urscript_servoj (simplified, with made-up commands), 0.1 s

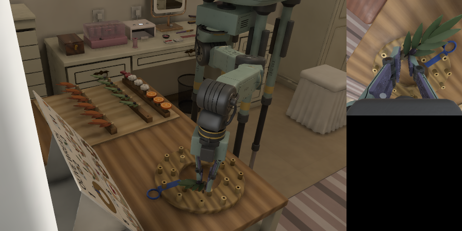R joints -61 101 86 48 84 101 164, 769 395 105, 0 0 -100, 46 -89 0, 14. Torso joints 590. Base. Camera 1293 722 672, -65 -55 -52, -67 74 5
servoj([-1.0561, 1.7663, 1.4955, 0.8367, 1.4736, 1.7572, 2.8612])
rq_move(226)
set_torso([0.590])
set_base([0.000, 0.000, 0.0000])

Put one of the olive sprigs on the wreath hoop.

servoj([-1.0690, 1.7444, 1.5030, 0.8666, 1.4821, 1.7334, 2.8471])
rq_move(254)
set_base([0.000, 0.000, -0.0001])
